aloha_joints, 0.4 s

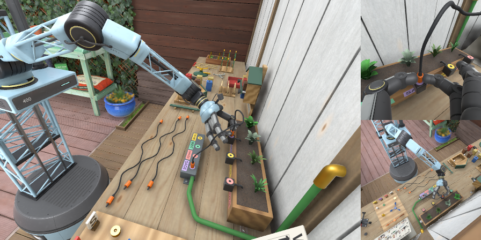R joints 0 66 31 72 57 -58 32, 1072 126 134, 82 -42 -38, -45 -89 1, 8, tips 0 -18 158, 30 94 176, 0 13 160, -30 94 176. Torso joints 543. Camera 1020 -504 586, -23 79 -56, 95 31 5
[0.000, 1.154, 0.539, 1.265, 0.995, -1.009, 0.564, 0.05, 0.000, -0.018, 0.158, 0.030, 0.094, 0.176, 0.000, 0.013, 0.160, -0.030, 0.094, 0.176, 0.543]

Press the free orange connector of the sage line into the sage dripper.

[-0.004, 1.166, 0.535, 1.259, 0.991, -1.008, 0.567, 0.00, 0.000, 0.003, 0.142, 0.030, 0.093, 0.176, 0.000, -0.020, 0.134, -0.030, 0.095, 0.176, 0.542]
